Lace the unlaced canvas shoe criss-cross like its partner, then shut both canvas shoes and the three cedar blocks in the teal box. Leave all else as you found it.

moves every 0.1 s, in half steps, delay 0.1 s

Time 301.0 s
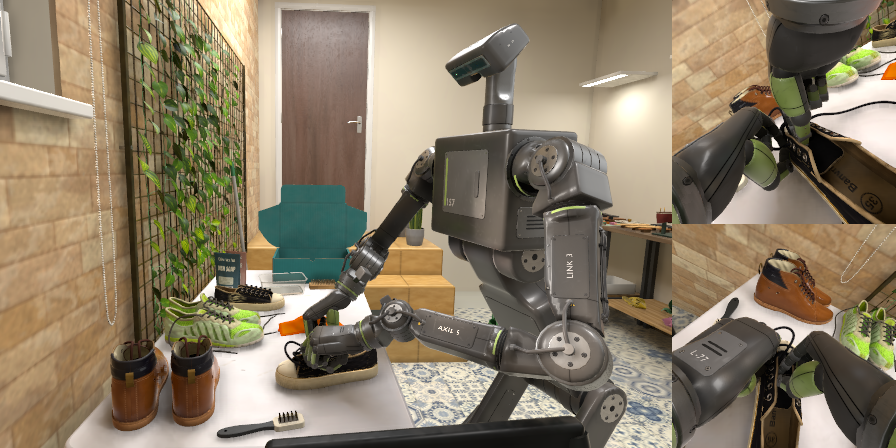C508 R489600466502597474400501496000t515540624i517552625m507545562r490543556l478542551e523563556 L487603460462589524591540495000t517462607i519447608m506455563r490457556l478458550e585566396

R500498500t502511496i502488496
Rt502512496i502488495
hold
Ri501490495
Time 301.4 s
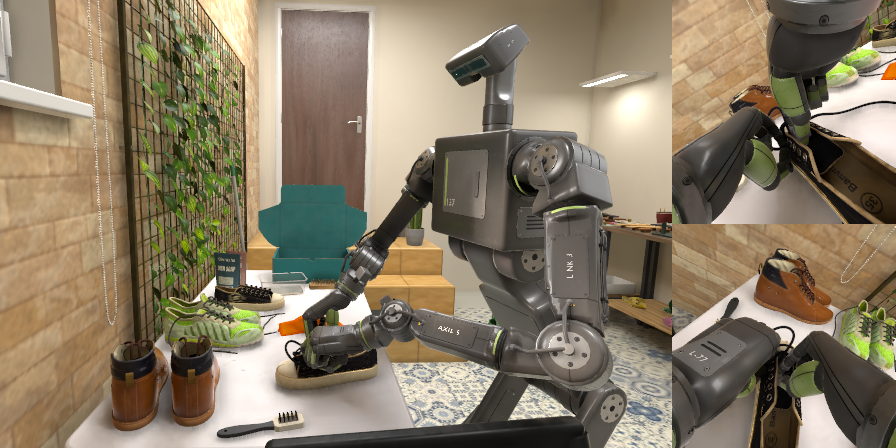C508 R489600466502597474400501496000t515542623i518550625m507545562r490543556l478542551e523563556 L487603460462589524591540495000t517462607i519447608m506455563r490457556l478458550e585566396

hold
Rt502508497i500492497
Rt502505498i500495498
Rm500500501
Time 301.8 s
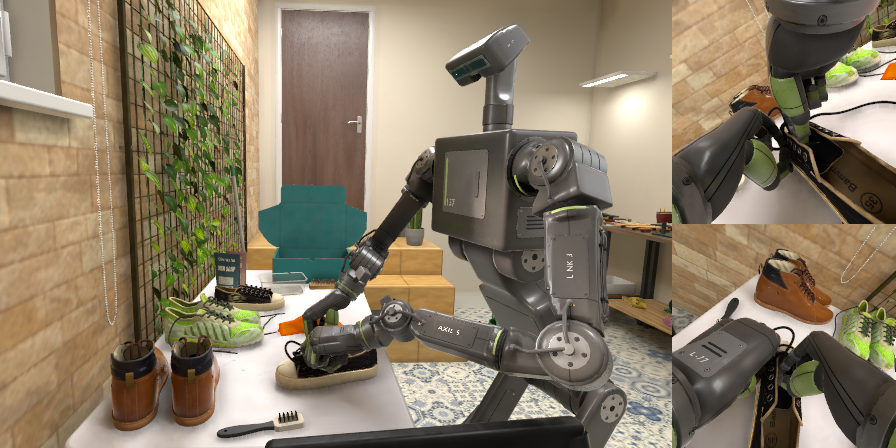C508 R489600466502597474400501496000t513542623i517551625m507545562r490543556l478542551e523563556 L487603460462589524591540495000t517462607i519447608m506455563r490457556l478458550e585566396

Ri501494498
hold
hold
Rr500500501
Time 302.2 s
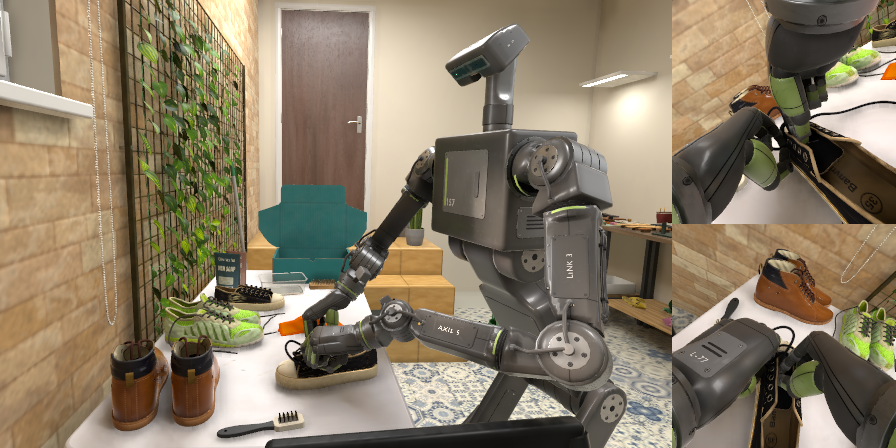C508 R489600466502597474400501496000t513541623i517551625m507545563r490543556l478542551e523563556 L487603460462589524591540495000t517462607i519447608m506455563r490457556l478458550e585566396

hold
hold
Rt503503499i501497499m500500502r500499501l501499501
Rt502498500i500503500m500499505r500499502l501498505
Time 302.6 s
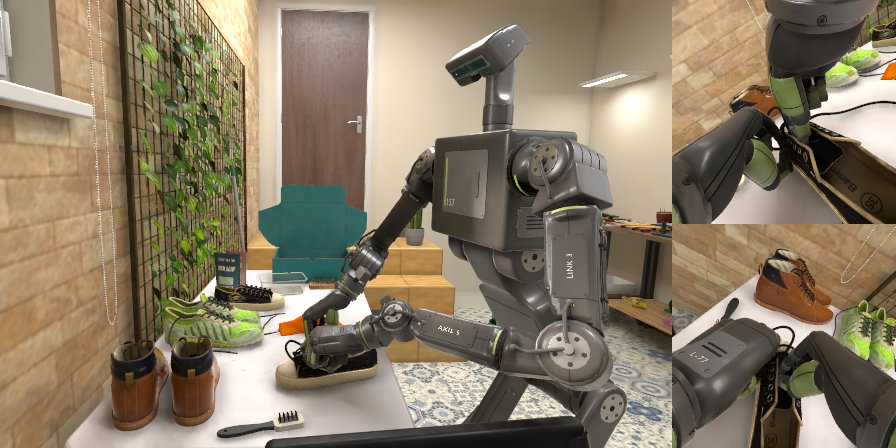C508 R489600466502597474400501496000t513541623i517551625m507545563r490543557l478542551e523563556 L487603460462589524591540495000t517462607i519447608m506455563r490457556l478458550e585566396

Rt502493501i499508500m499499509r500499505l501498507
Rt501493501i498508500m499499508r500499504
Rt501493501m500500502l500499504
R504498501499500502500t501494501m500500502r500500502l500500502
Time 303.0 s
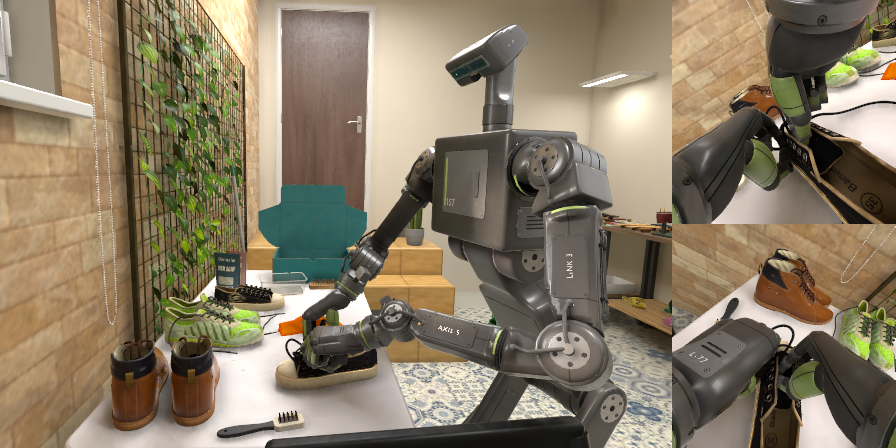C508 R489600466502597474400501496000t514538624i516557625m506544572r490541561l479540557e523563556 L487603460462589524591540495000t517462607i519447608m506455563r490457556l478458550e585566396

R504498501492500504500t502494501m500500502r500500502l500500501 L504500501
R504498501485500507500m500500502r500500502 L504502501
R504500501482500511500m500500501r500500502
R504500501482498511500t501496501r500500502 L503500503
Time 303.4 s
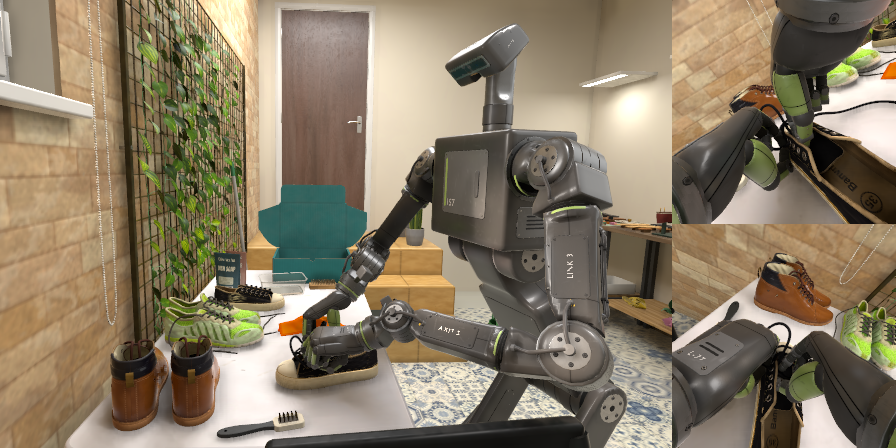C508 R489600466499595469400497496003t515534624i516560625m506544574r490541564l478539559e525563558 L487604460462589524591541495000t517462607i519447608m506455563r490457556l478458550e586566396

R504500501487498508500e508498520
Rr500499501
hold
hold
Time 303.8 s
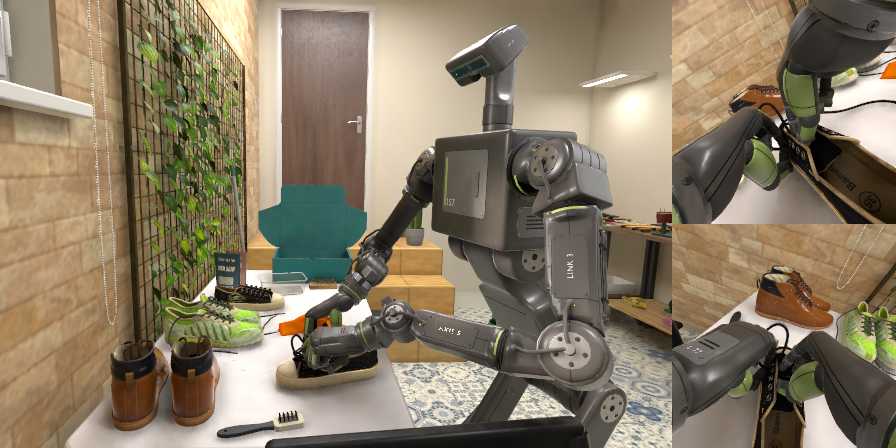C508 R488600466494592460400491496004t515532624i516560625m506544574r490541566l479539559e527563563 L487604460462589524591540495000t517462607i519447608m506455563r490457556l478458550e586566396

Rt502498501
hold
hold
Rt502499500
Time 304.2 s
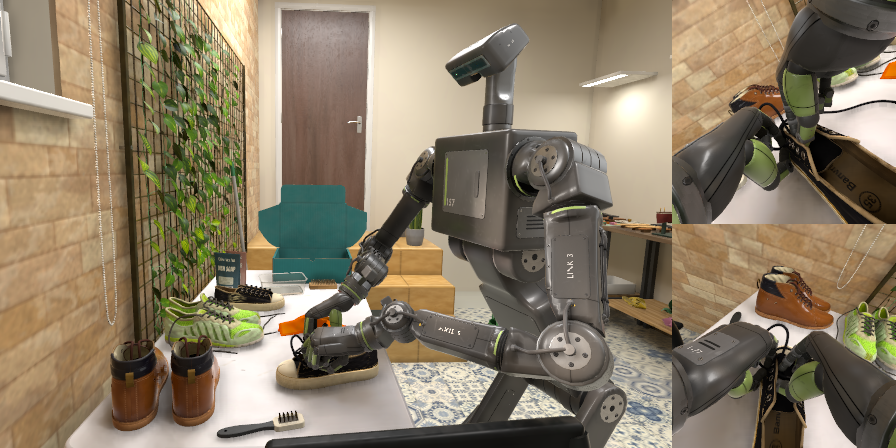C508 R489600466494592460400491496005t515532625i516560625m506544574r490540566l479539559e527563563 L487604460462589524591540495000t517462607i519447608m506455563r490457556l478458550e586566396

hold
R501504498
R499510496t501505500i500497500
R499510496t500505500
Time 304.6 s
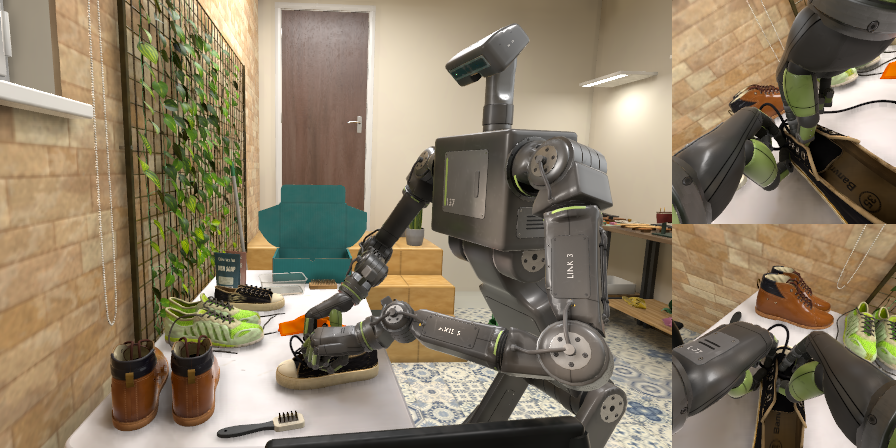C508 R488600466494591460400491496004t515532624i516560625m506544574r490540566l479539559e527563563 L487604460462589524591540495000t517462607i519447608m506455563r490457556l478458550e586566396

Rt500506500i500496501
R501500498t501506500i501496501
Rt501506500i501495500
Rt501506500i501493499
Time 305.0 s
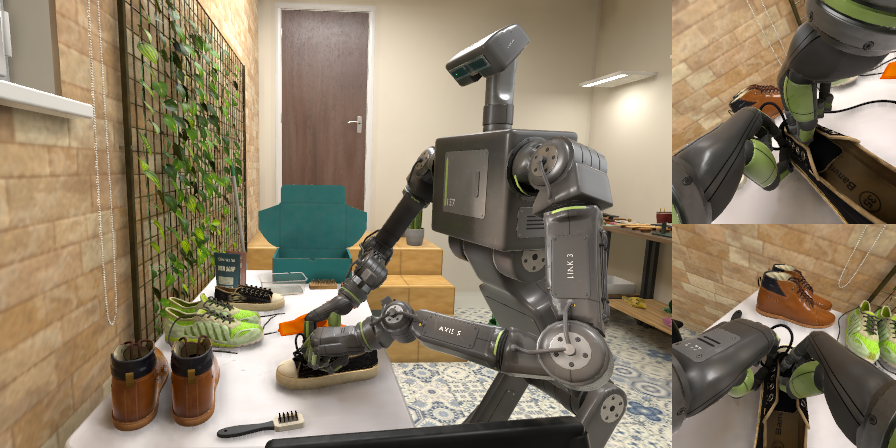C508 R488602466494592460400491496000t514537625i516556626m506544574r490540566l479539559e527564562 L487604460462589524591540495000t517462607i519447608m506455563r490457556l478458550e586566396

Rt501507499i501493498
Rt501507499
Ri500496499
Rt502510496i501490497m500500498r500500499l500500499
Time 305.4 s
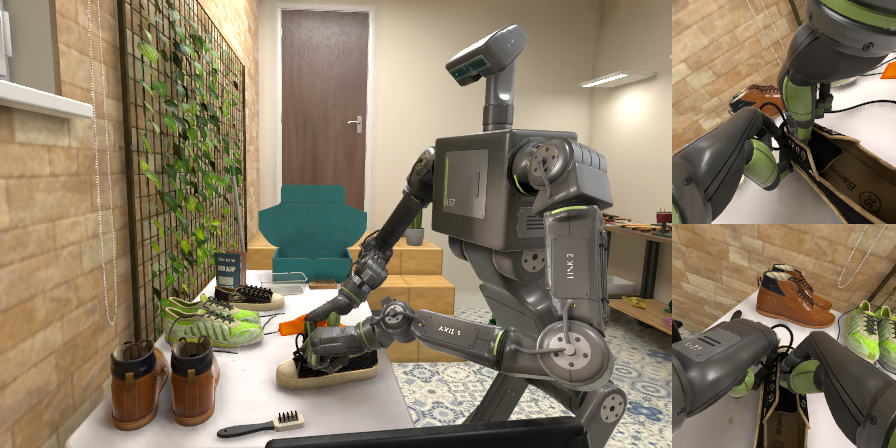C508 R488602466494592460400491496000t514540625i517553626m506544574r490540566l479539559e527564562 L487604460462589524591540495000t517462607i519447608m506455563r490457556l478458550e586566396

Rt503516494i503483494m500500497r500500497l501500497
Rt503514495i503486495m500500497
Rt502511497i501491497m500500497r500500497
Rt501513496i500489496m500500497r500500497l501500498
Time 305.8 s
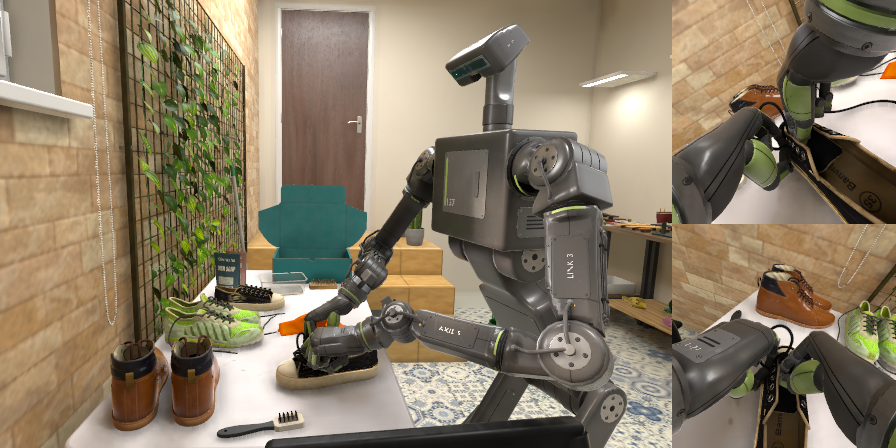C508 R488602466494592460400491496000t515540625i518551626m506544571r490540563l479539557e527564562 L487604460462589524591540495000t517462607i519447608m506455563r490457556l478458550e586566396

Rt502515495i501487495m500500497l500500498
Rt502512497i501490497m500500497r500500497l500500498
Rm500500497r500500497l500500498
Rt502511496m500500497l500501498
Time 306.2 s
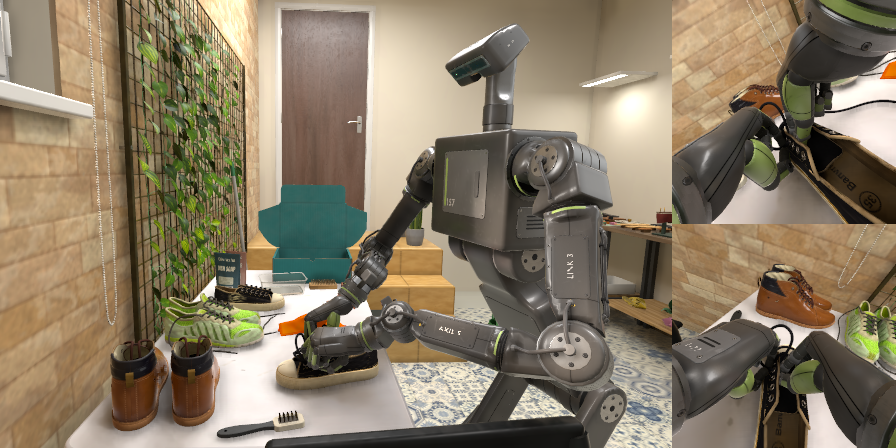C508 R488602466494592460400491496000t514541625i517552626m506544568r490540560l479539555e527564562 L487604460462589524591540495000t517462607i519447608m506455563r490457556l478458550e586566396

Rm500500497r500501498
Rm500501498l500501499
Rl500501499
Rt502513497r499501499
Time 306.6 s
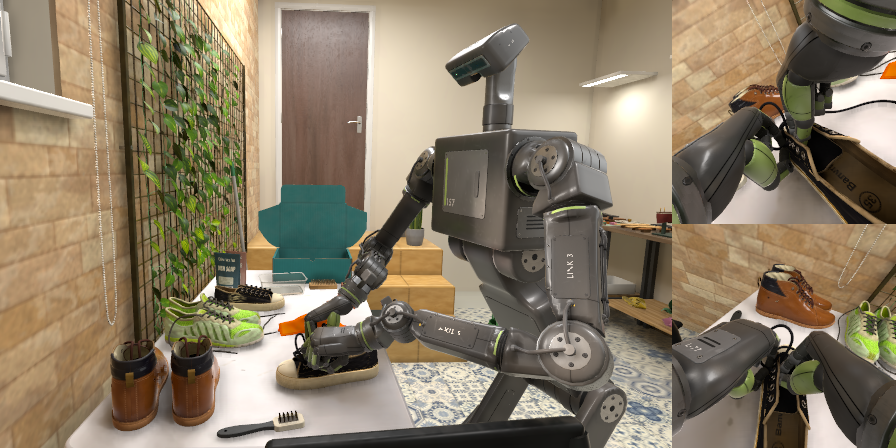C508 R488602466494592460400491496000t514540625i517551625m506544564r490540558l479540553e527564562 L487604460462589524591540495000t517462607i519447608m506455563r490457556l478458550e586566396

hold
Rr500502499
hold
hold
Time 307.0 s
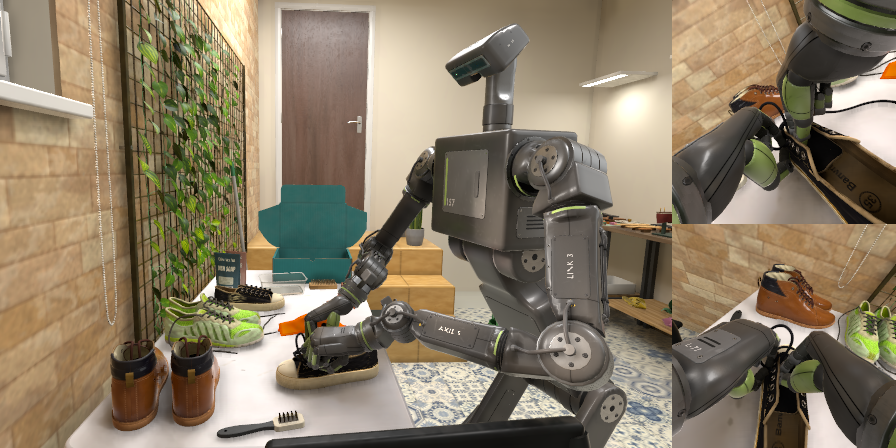C508 R488602466494592460400491496000t513540626i517551625m506545564r490542557l478541552e527564562 L487604460462589524591540495000t517462607i519447608m506455563r490457556l478458550e586566396

hold
Lt501494497l500500501
Rr499500500 Lt500497498i500501499m500500502r500501502l501501503
Lt500503499i499494500m500501505r500502507l501502507
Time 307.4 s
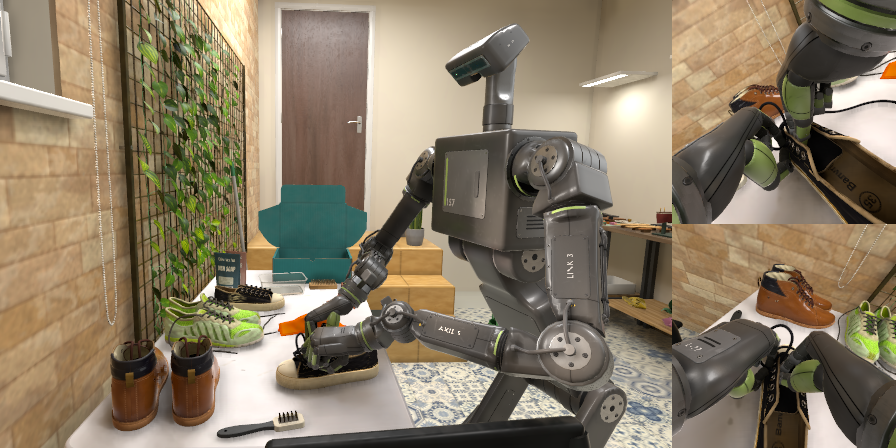C508 R488602466494592460400491496000t513540626i517551625m506545564r490543557l478541552e527564562 L487604460462589524591540495000t517462607i519447608m506455563r490457556l478458550e586566396

Lt500506500i499491500m500501510r500502506l501502507
Lt500507501i499490501r500501507
Lt500505501i499492501r500501505l500501503
Ri502490496 Lt500502500i499494501m500500502r500501503l500500502
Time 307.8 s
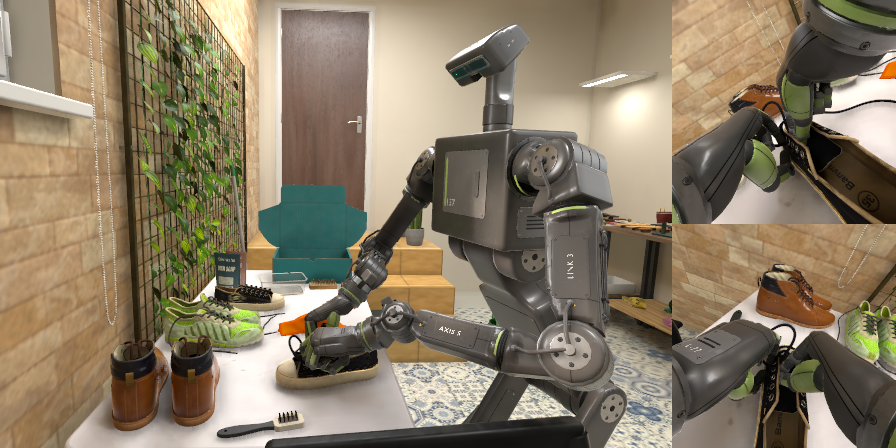C508 R488602466494592460400491496000t513540626i517551625m506545564r490542557l478541552e527564562 L487604460462589524591540495004t517467606i518440607m506457572r490459563l479461558e586566396

hold
R502496501t503513496i502489496 Lm500500501
R503490503t503516495i502487495m500500499
R504482506t502518494i502486494r500501499l500501499
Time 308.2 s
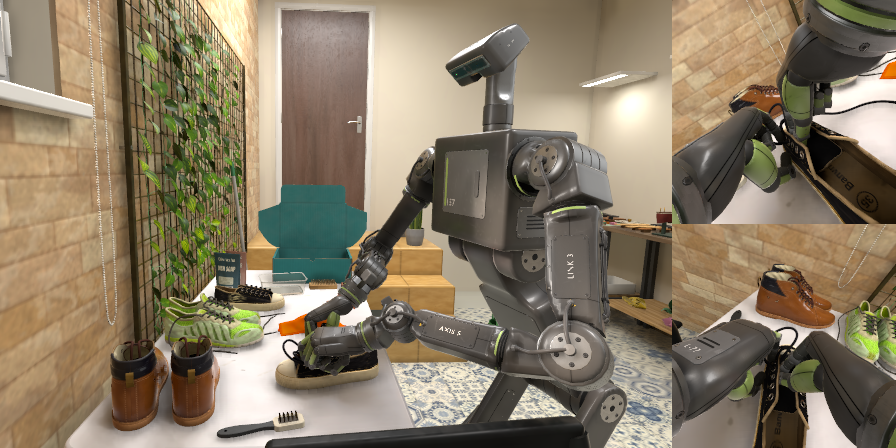C508 R488602466494592460400491496000t513540626i517551625m506545564r490542557l478541552e527564562 L487604460462589524591541495008t517469606i518436607m506457574r490460566l478461560e586566396

R503480510t503518494i503485494 Lt500499500
R501478509 Li500499501
R501476511t503518494i502483493 Li500500501
R501472511t500519493i497483492 Li500501501
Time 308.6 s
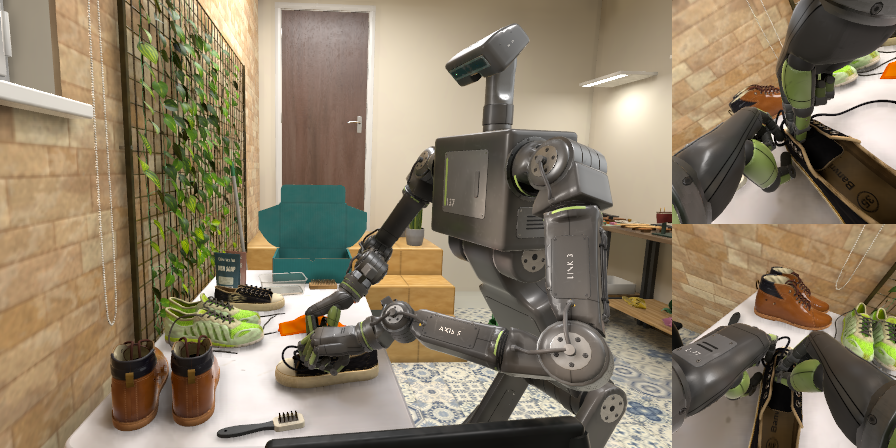C508 R488598467494592461400491496000t516542625i523550626m506545563r490543556l478542551e527563563 L487604460462589524591541495008t517469606i517435608m506457574r490460566l478461560e586566396

R500472513t501520492i497483492
R499476510 Li500502500
R499486508t505520492i502481491
hold
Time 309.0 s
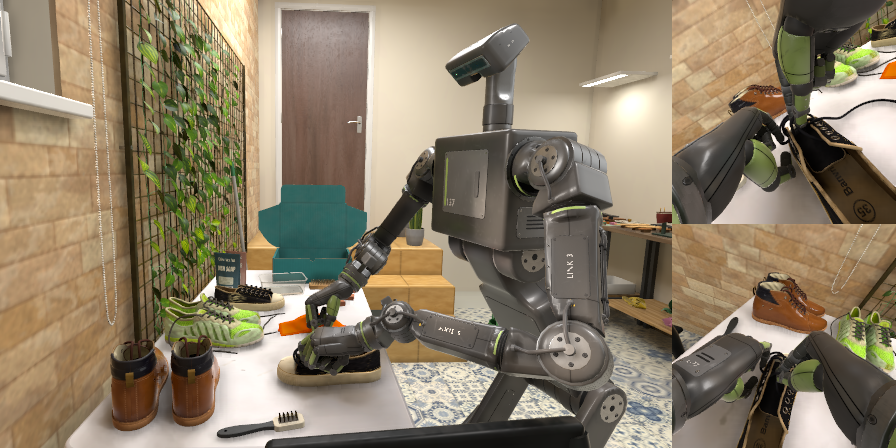C508 R488593469494592460400491496000t511543625i517550625m506545563r490543556l478542551e526562565 L487604460462589524591541495007t517468606i518436609m506457574r490460566l478461560e586566396

Rt506520493 Li500501499
hold
hold
hold
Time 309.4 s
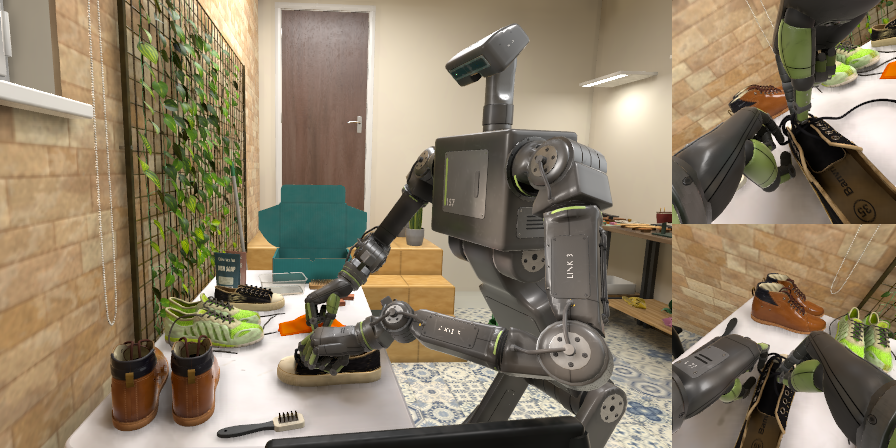C508 R488592470494592460400491496000t510543625i517550625m506545563r490543556l478542551e525561566 L487604460462589524591540495007t517468606i518437608m506457574r490460566l478461560e586566396

hold
hold
hold
hold
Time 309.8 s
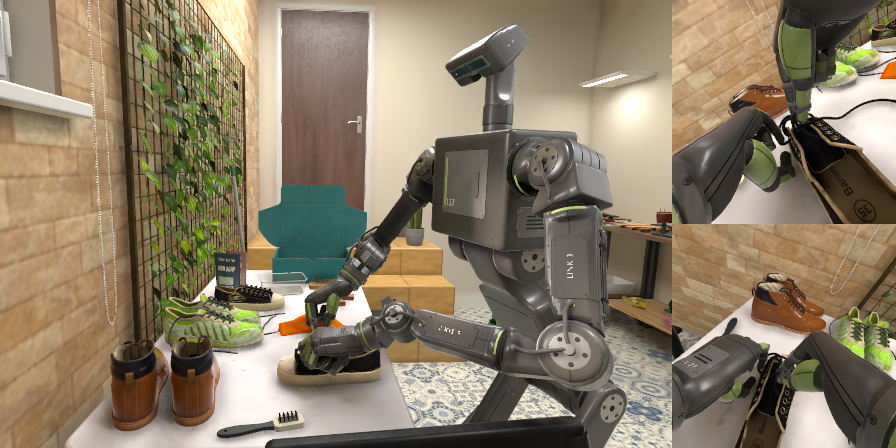C508 R488593470494592460400491496000t510543625i517550625m506545563r490543556l478542551e525561566 L487604460462589524591540495007t517468606i518437608m506457574r490460566l478461560e586566396

R499500502491490495500 L511482487e503488478
R499500504480482491500 L518464477498504499500t500507500i499494500e502472456
R498500506478478490500 L525454496489532496500t500508500i499493500e468440428
R501500504478478490500 L530454523476562490500
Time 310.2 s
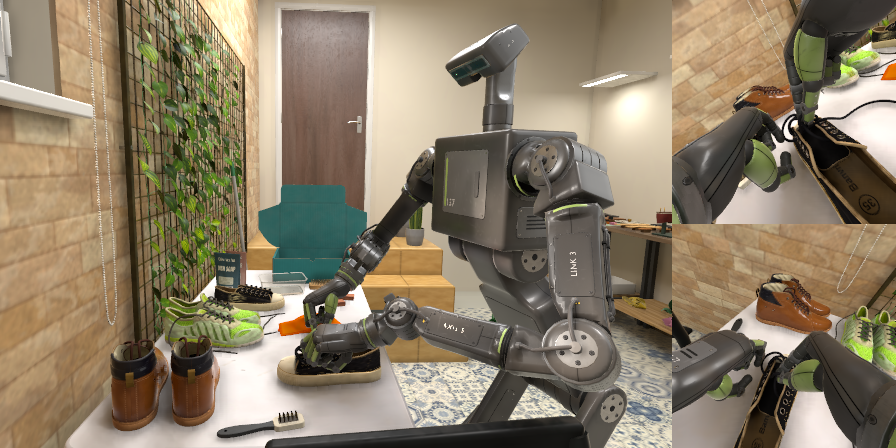C508 R488593470499589454401494490000t510543625i517550625m506545563r490543556l478542551e525559570 L489600457462589524591540494008t517469606i518436608m506457574r490460566l478461560e586563392

R497500503480480491500 L533458534470576488500
R497500503482482490500 L535462539468582489500
R499500504482482492500 L539470541467584491500
R501500504480480491500 L552488541463592498500
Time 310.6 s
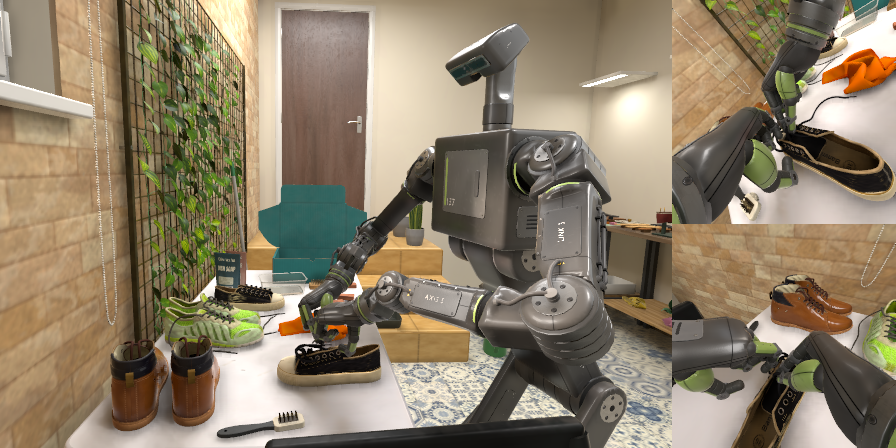C508 R488593470513581442403499476000t510543625i517550625m506545563r490543556l478542551e524554578 L497593463480596519577528442018t517476606i517430608m506457574r490460566l478461560e567542377

R501500504478480490500 L561506538460600505500e389380517
R499498504485488493500 L553522531465588509500e404404535
L540532524472566507500
L523540518484538503500
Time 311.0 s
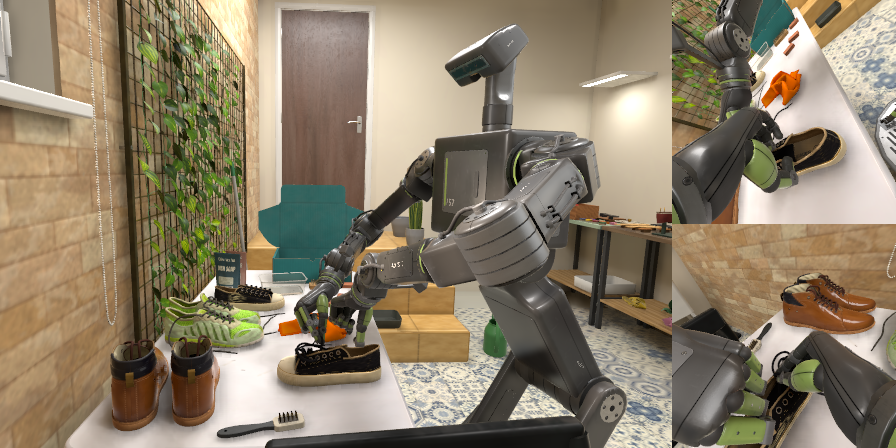C508 R487593470526571434407500464000t510543625i517550625m506545563r490543556l478542551e521548583 L508594469484599503523507403018t517476606i517430608m506457574r490460566l478461560e546519379

L511542512
L504528506
hold
hold
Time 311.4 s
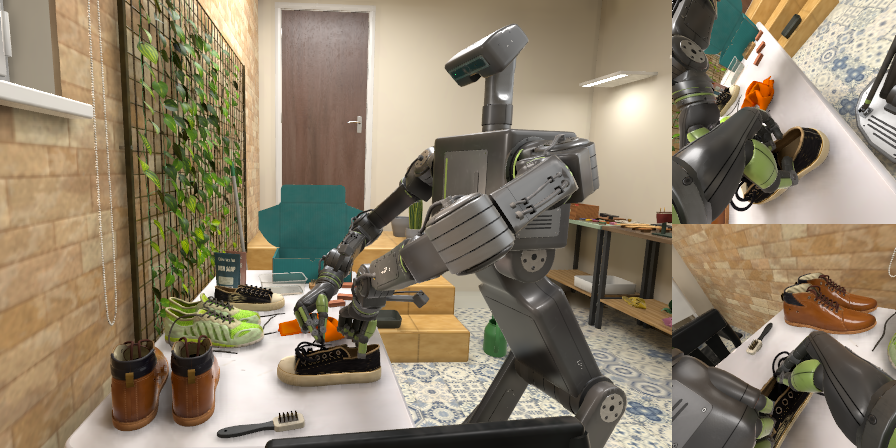C508 R487593470526571434407500464000t510543625i517550625m506545563r490543556l478542551e521548583 L511602472483599499506500400018t517476606i517431607m506457574r490460566l478461560e540520385

hold
hold
L503502499i500500501
R502496501 L503504499t499500500
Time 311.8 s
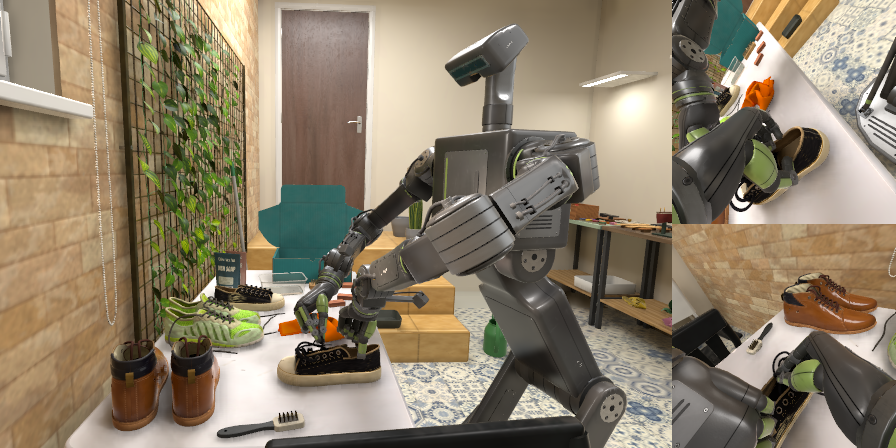C508 R487593470526571434407500464000t510543625i517550625m506545563r490543556l478542551e521548583 L511602472483599499506500400018t517476606i517431607m506457574r490460566l478461560e540520385

R501486509506504502500 L503506499
R502476520511510504500 Lt499499500
R502470524516512503500
R502470524516512503500 Li500499502
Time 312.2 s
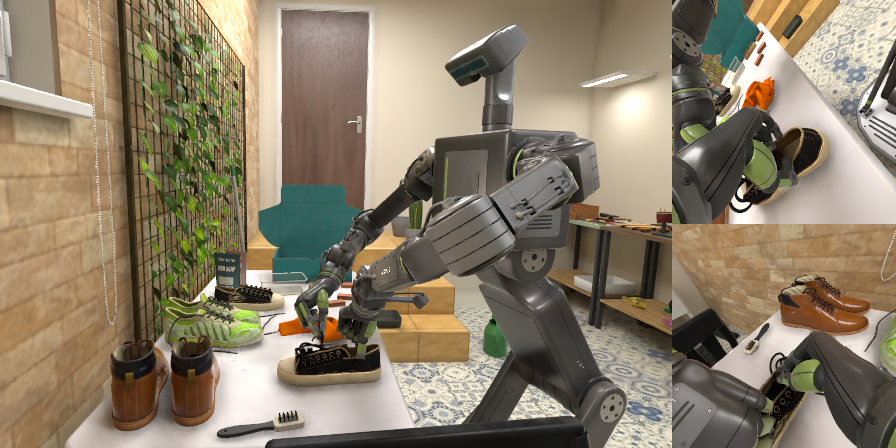C508 R487591473523574436406500467000t510543625i517550625m506545563r490543556l478542551e522547584 L511602472483599500506501400017t516476606i517431607m506457574r490460566l478461560e540520385

R503470522516512503500e495488509
R503472522514512503500e494486506 Lt501500500
R503472522513512505500 Li500498502
R503472522515512505500 Li499498502
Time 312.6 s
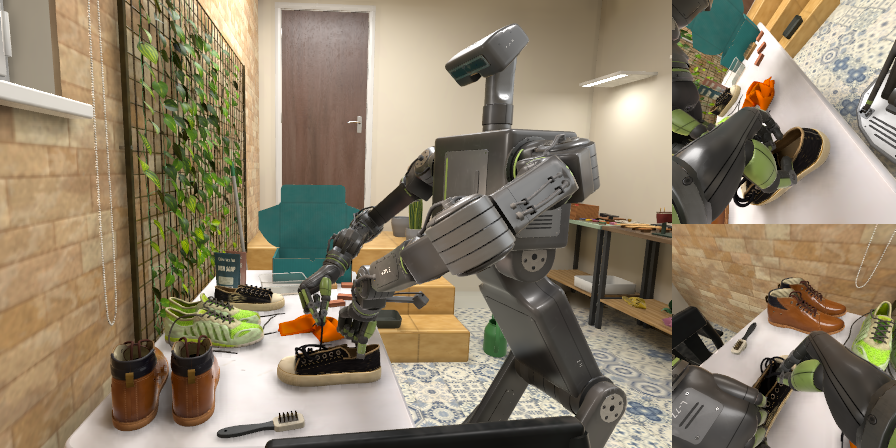C508 R487585478516581443403502476000t510543625i517550625m506545563r490543556l478542551e522545586 L511602472483599500506501400016t516475606i517431607m506457574r490460566l478461560e540520385

R504472525516510503500
R502470524516510503500 Li499497502
R503470522516512503500
R503472522516512503500
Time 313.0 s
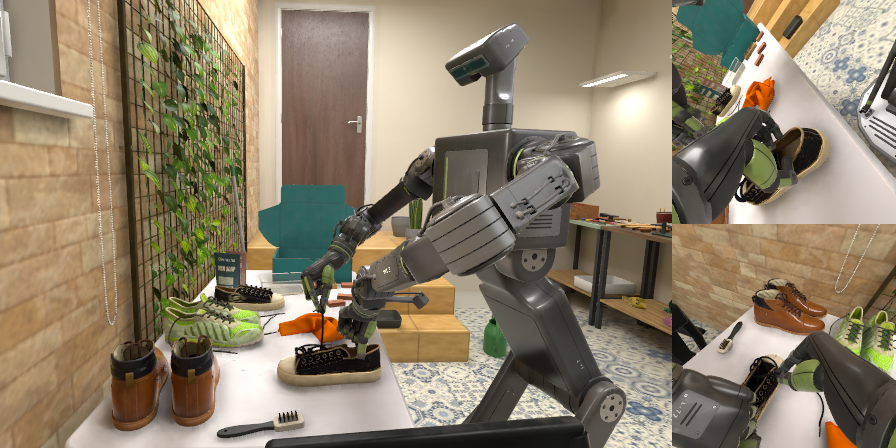C508 R487579484509587452401501484000t510543625i517550625m506545563r490543556l478542551e520543587 L511602472483599500506501400017t517475606i517431607m506457574r490460566l478461560e540520385

R503472522516512503500 Lt500501501i499497503
R502472520514510503500
R502482511508506503500
hold
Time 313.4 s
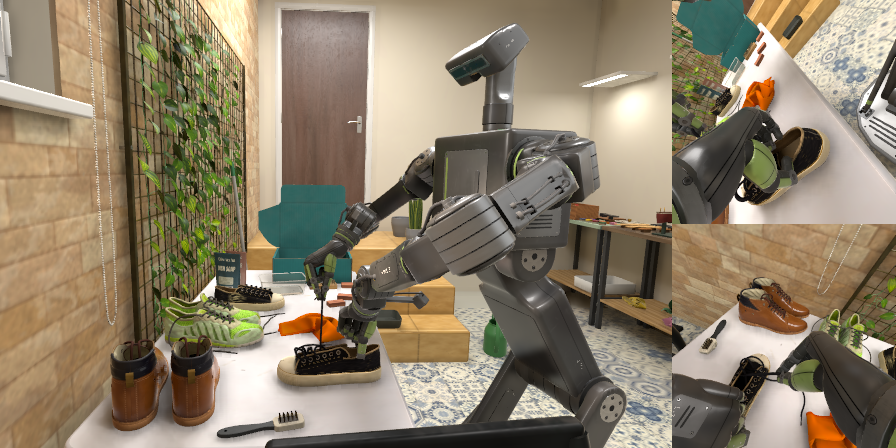C508 R487574489503592461400500493000t510543625i517550625m506545563r490543556l478542551e518542585 L511602472483599500506501400017t517475606i517431607m506457574r490460566l478461560e540520385

Li499496502
hold
Lt501501500
hold
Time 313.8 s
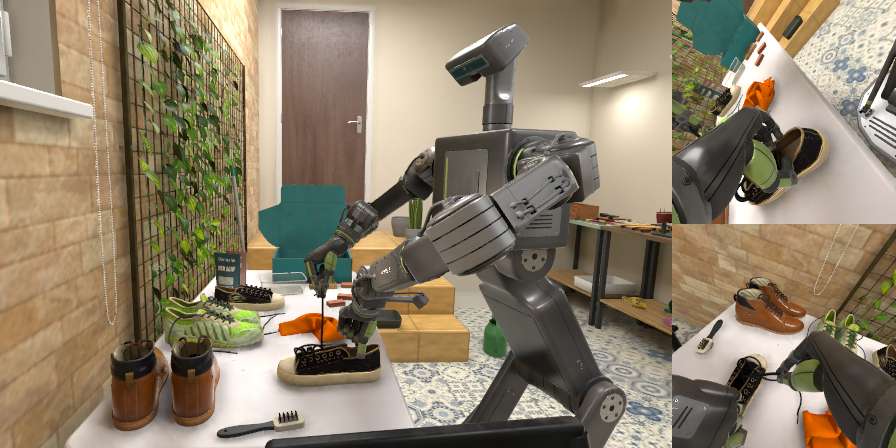C508 R487573489502593462400500494000t510543625i517550625m506545563r490543556l478542551e518542585 L511602472483599500506501400017t517475607i517431607m506457574r490460566l478461560e540520385

Li499496503
hold
hold
hold
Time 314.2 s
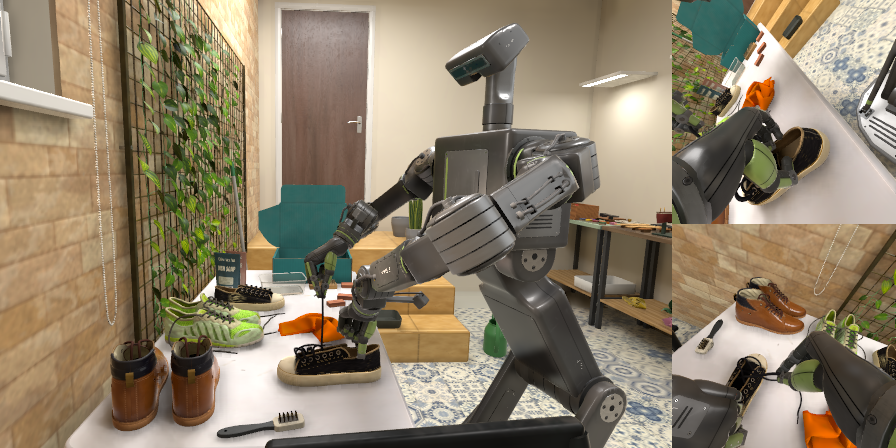C508 R487573489502593462400500494000t510543625i517550625m506545563r490543556l478542551e518542585 L511602472483599500506501400017t517476606i517431607m506457574r490460566l478461560e540520385

R501488509 Li499495503
R501478515
R502474518
R502474518
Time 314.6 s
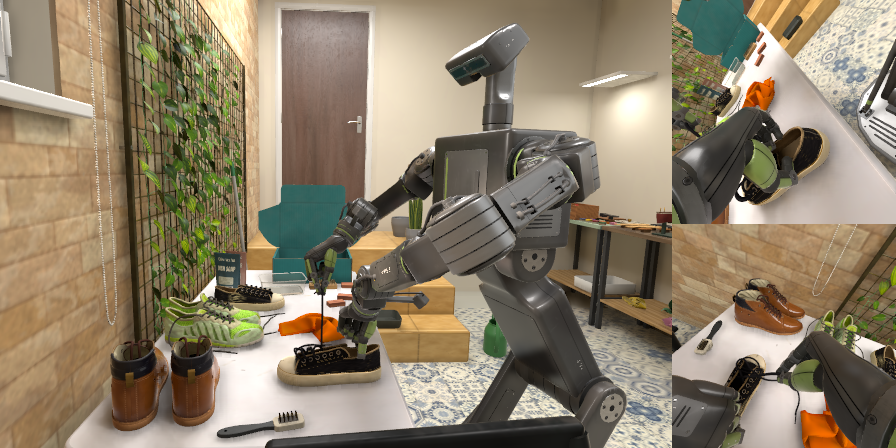C508 R487571491502592462400500494000t510543625i517550625m506545563r490543556l478542551e518541586 L511602472483599500506501400017t517476606i517431608m506457574r490460566l478461560e540519385

R502474518
R502474518
R502474518 Lt500501501
R502474518
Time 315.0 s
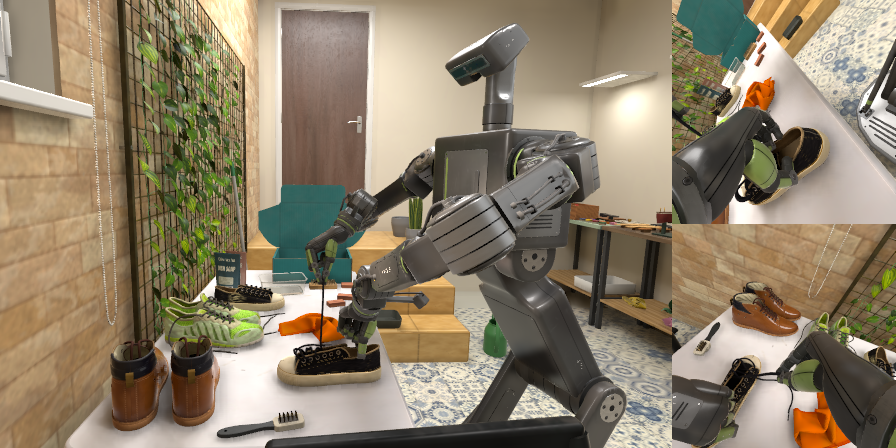C508 R488566495502592462400500494000t510543625i517550625m506545563r490543556l478542551e518537590 L511602472483599500506501400017t517476606i517431608m506457574r490460566l478461560e540519385

R503474516
R501476515503500499500
R501484509 Li499495503
R501492503500500500500
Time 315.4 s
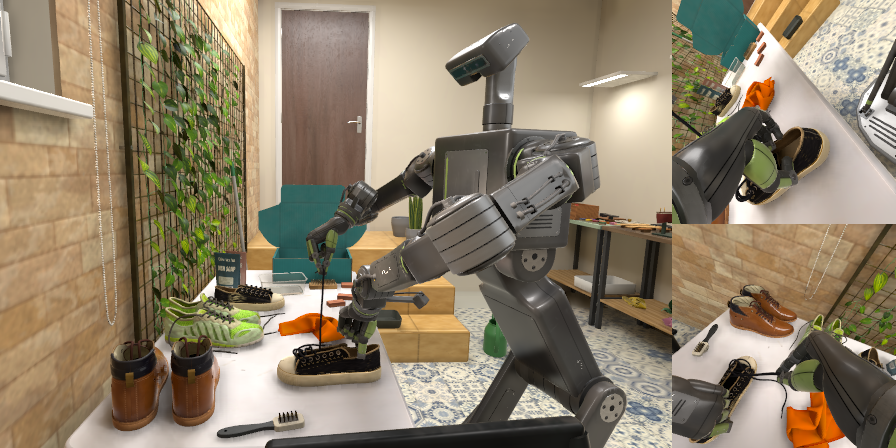C508 R488560498502593463400500494000t510543625i517550625m506545563r490543556l478542551e518533593 L511602472483599500506501400017t517476607i517431608m506457574r490460566l478461560e540519385

hold
R502498501
hold
hold
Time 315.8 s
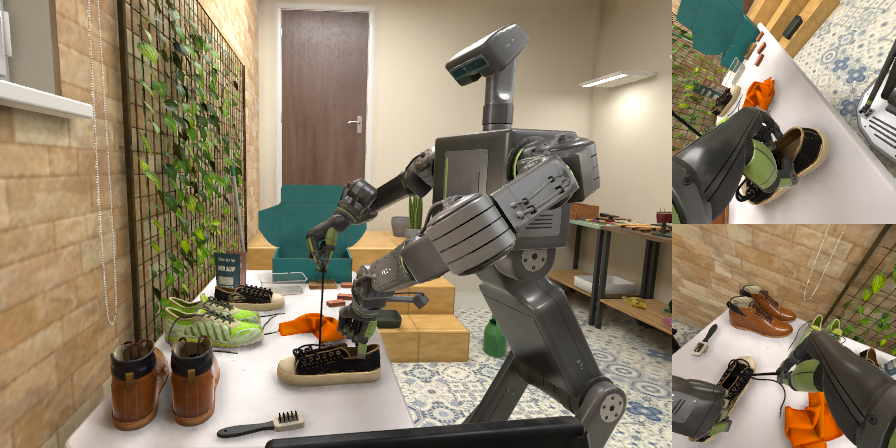C508 R488560499503593463400500494000t510543625i517550625m506545563r490543556l478542551e518532593 L511602472483599500506501400017t517476607i517431608m506457574r490460566l478461560e540519385

Lt500501500
R500498500503500499500 Li499494502
R495496502513504492500e472494478
R487494506527506482500 Li499494503
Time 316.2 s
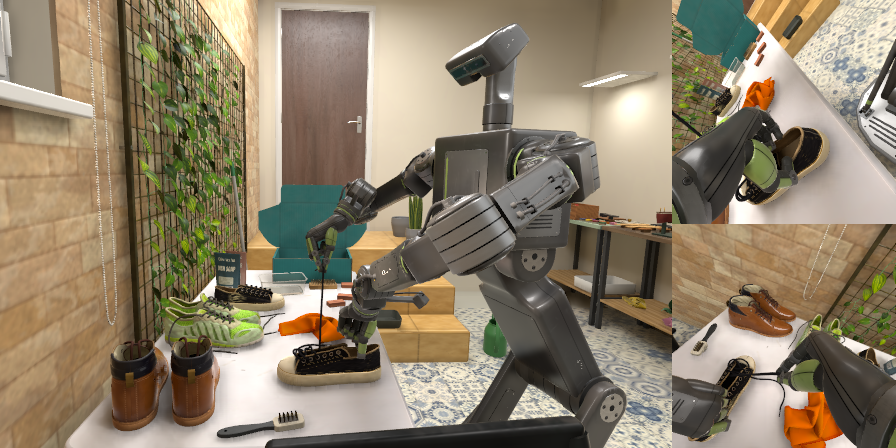C508 R487560499503593464400502495000t510543625i517550625m506545563r490543556l478542551e518532593 L511602472483599500506501400017t517476606i517430607m506457574r490460566l478461560e540519385

R485494507533508477500
R485494507535508478500 Li499495503
R487494508535508478500e448476442
R489494509532506479500e452458456 Lt500501501
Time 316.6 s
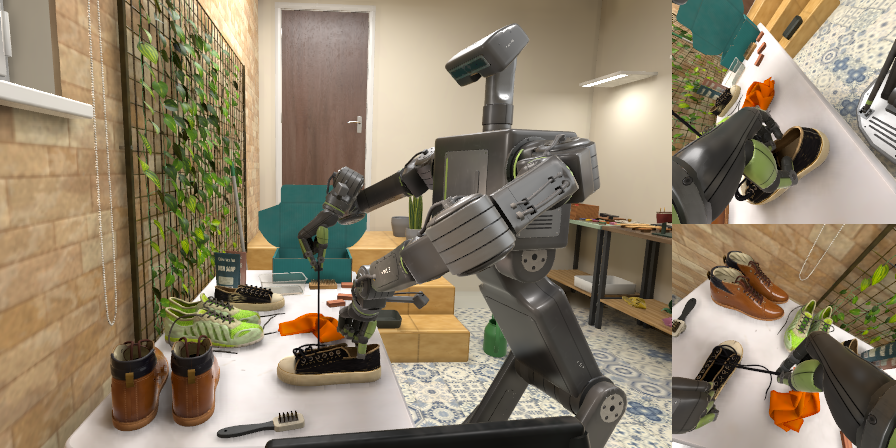C508 R485559501518597486402518503000t510543625i517550625m506545563r490543556l478542551e507531582 L511602472483599500506501400018t517476606i517430608m506457574r490460566l478461560e540520385

R492494506522504486500e469468473
Re489488490 Li499496503
L503506499
hold
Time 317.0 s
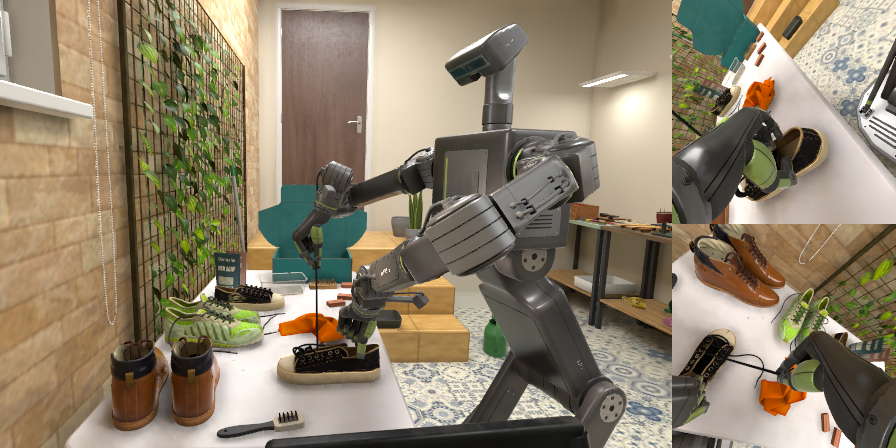C508 R484559502526596498404526508000t510543625i517550625m506545563r490543556l478542551e500525575 L511602472483599500506501400018t516475606i517429608m506457574r490460566l478461560e540519385

Lt502502501i499497503
hold
R502502501497504503500
R510526495489524515500e507504511 Li499497502
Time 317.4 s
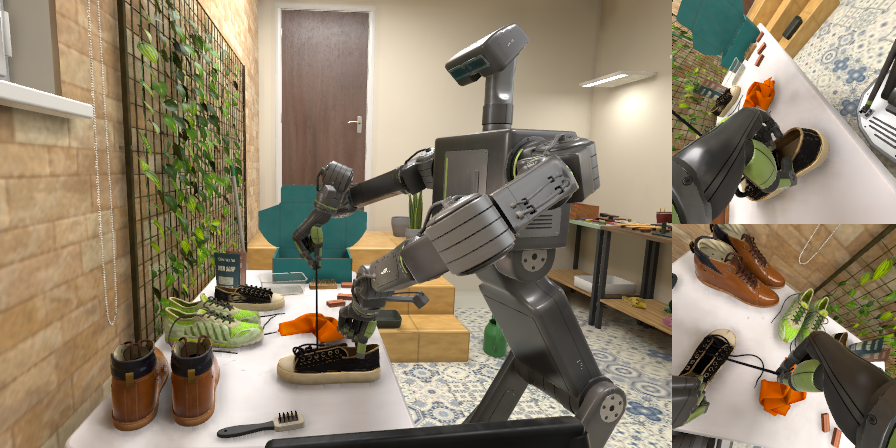C508 R484559502526597498404526508000t510543625i517550625m506545563r490543556l478542551e500525576 L511602472483599500506501400018t516476607i517430608m506457574r490460566l478461560e540519385

R520552490478546526500e516524510 Lt502501501
R526564486472554533500
R525566483469556534500
R525568481471556535500
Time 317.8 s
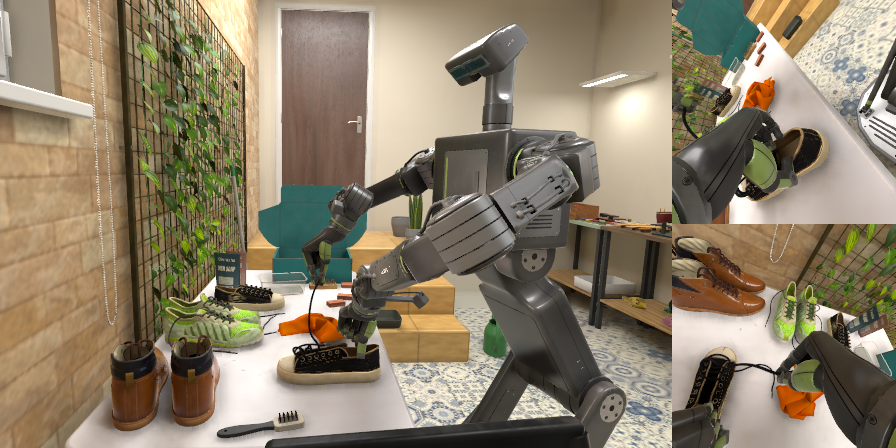C508 R486570500502597478407510536000t510543625i517550625m506545563r490543556l478542551e504531577 L511602472483599500506501400018t516476607i517430608m506457574r490460566l478461560e540519385

R524568481471558535500 L501504496t502495500i500504501
R524568481471558535500 L501484490t501495500i500505500
R524570481472556533500e569594452 L502462482500498500500i501506499
R530568487475548530500e588592460 L493454477503484497500i501505499
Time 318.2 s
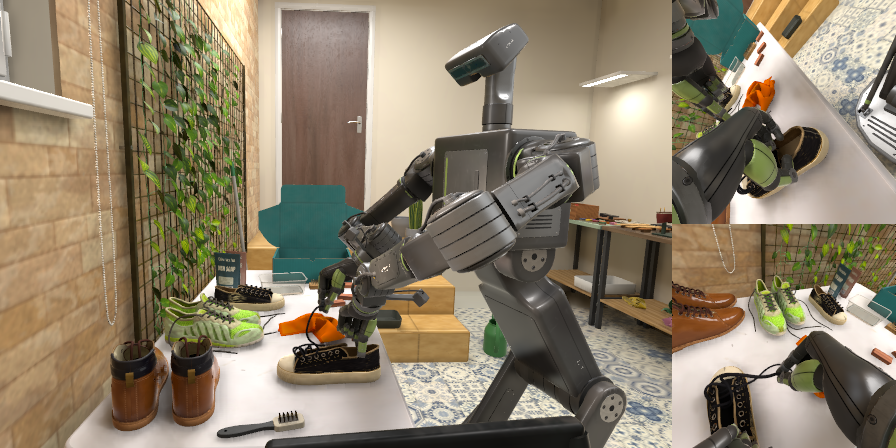C508 R490586495466587466429500571000t510543625i517550625m506545563r490543556l478542551e512549569 L511600471483599499506500400013t518473607i517434609m506457574r490460566l478461560e541518384

R537566498481540525500e596578473 L484460471503468491500
R541560510489524515500e590554497 L475468468505454487500t500498500
R544550521496508507500e581534517 L471476467507448485500
R544546526e577522528 L469480468508446484500t500499499i500503499m500500499l501500499
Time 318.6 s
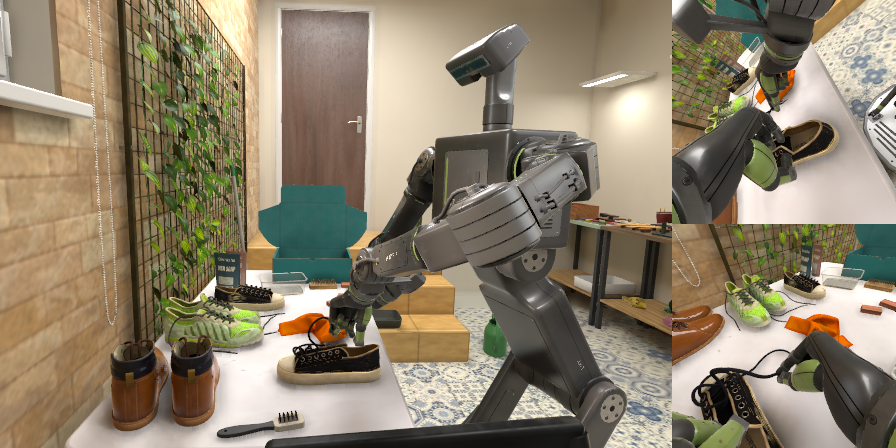C508 R497599495446577467448500585000t510543625i517550625m506545563r490543556l478542551e532566563 L507592464491600499532502405009t517470607i518437608m506457574r490460566l478461560e545515378

R544544526e577516528 L469480468508444484500t500499500i500500499m499500500l501500500
R542542525e576512526 L469480466507444485500t500499500i500499500
R538538524i503482492e569510521 L472480465508446488500m500500501
R525522515t506513495i502489495m500500502r500499502l500499501e542504512 L470480464512446489500
